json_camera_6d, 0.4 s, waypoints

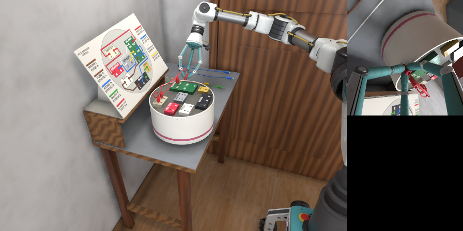R 59 -184 1279, -24 97 -6, 1 -6 -100, 6, tips 0 -7 197, 10 5 198, -9 4 199. Base. Camera 1553, -7 -79 -61
{"arm": {"position": [0.059, -0.184, 1.279], "rotation": [0.971, 0.240, -0.005, 0.010, -0.062, -0.998], "gripper": 0.006, "thumb": [0.000, -0.007, 0.197], "index": [0.010, 0.005, 0.198], "middle": [-0.009, 0.004, 0.199]}, "base": [0.000, 0.000, 0.000]}

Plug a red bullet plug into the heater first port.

{"arm": {"position": [0.046, -0.244, 1.183], "rotation": [0.874, 0.333, -0.354, -0.373, -0.008, -0.928], "gripper": 0.004, "thumb": [0.000, 0.002, 0.194], "index": [-0.011, -0.003, 0.190], "middle": [0.013, -0.003, 0.190]}, "base": [0.000, 0.000, 0.000]}
